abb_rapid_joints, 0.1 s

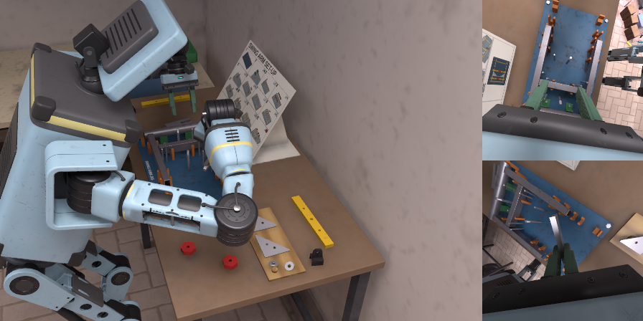R joints 106 32 -67 120 -88 87 41, 408 -41 172, -1 38 -92, 71 -65 -28, 8. L joints 105 64 -60 130 107 -86 -22, 384 204 191, 0 -40 -92, -100 -2 0, 54. Torso joints 396. Base. Camera 96 -1186 1036, 27 76 -60, 95 -32 2
T_ROB_R: MoveAbsJ [106.3,32.4,-66.7,120.0,-87.5,87.3,40.9], vmax, fine, tool0;
T_ROB_R: g_MoveTo 7.7;
T_ROB_L: MoveAbsJ [104.6,64.0,-59.9,129.5,107.0,-85.9,-22.4], vmax, fine, tool0;
T_ROB_L: g_MoveTo 54.4;
Set_torso [396.3];
Set_base [0.0,0.0,0.0];

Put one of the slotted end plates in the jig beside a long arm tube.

T_ROB_R: MoveAbsJ [109.5,27.6,-70.5,113.7,-88.9,93.5,22.4], vmax, fine, tool0;
T_ROB_R: g_MoveTo 0.5;
T_ROB_L: MoveAbsJ [105.1,69.8,-61.3,128.9,106.1,-90.5,-3.6], vmax, fine, tool0;
